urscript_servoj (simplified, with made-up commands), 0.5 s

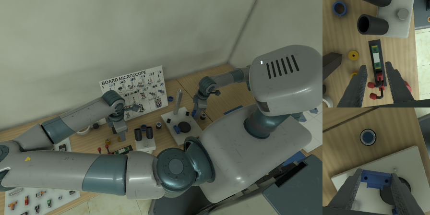R joints 69 46 -87 136 -109 93 30, 408 -186 100, 1 0 -100, -86 51 -1, 57. L joints 93 66 -98 139 87 -85 -17, 406 305 187, 0 -1 -100, -100 0 0, 38. Torso joints 755. Base. Camera -17 361 909, 54 -35 -77, -46 -88 8
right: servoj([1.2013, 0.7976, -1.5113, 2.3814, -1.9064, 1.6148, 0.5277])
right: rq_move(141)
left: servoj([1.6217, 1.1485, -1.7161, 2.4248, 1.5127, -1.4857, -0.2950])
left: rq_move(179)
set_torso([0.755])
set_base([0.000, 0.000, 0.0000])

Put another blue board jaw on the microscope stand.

right: servoj([1.1597, 0.7338, -1.6127, 2.3940, -2.0172, 1.5826, 0.1151])
right: rq_move(161)
left: servoj([1.3901, 1.1588, -1.8170, 2.3338, 1.2246, -1.3301, -0.3446])
set_base([0.000, 0.000, 0.0003])
